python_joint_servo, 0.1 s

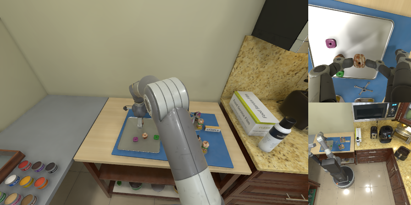R joints -27 37 -8 87 -12 63 3, 646 221 83, 5 0 -100, 100 -4 5, 30, tips 0 -28 158, 30 107 171, 0 25 160, -30 105 171. Torso joints 732. Base. Head -2 39. Camera 26 154 753, 78 -3 -63, -4 -100 0
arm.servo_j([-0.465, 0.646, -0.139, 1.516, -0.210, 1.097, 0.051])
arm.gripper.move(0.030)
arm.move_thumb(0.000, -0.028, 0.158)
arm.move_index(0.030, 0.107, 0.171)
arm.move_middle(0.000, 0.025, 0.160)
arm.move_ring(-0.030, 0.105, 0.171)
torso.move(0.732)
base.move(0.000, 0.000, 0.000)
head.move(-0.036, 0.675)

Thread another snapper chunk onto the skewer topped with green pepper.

arm.servo_j([-0.439, 0.561, -0.175, 1.633, -0.194, 1.075, 0.105])
arm.gripper.move(0.015)
arm.move_thumb(0.000, -0.025, 0.157)
arm.move_index(0.030, 0.103, 0.173)
arm.move_middle(0.000, 0.022, 0.158)
arm.move_ring(-0.030, 0.102, 0.174)
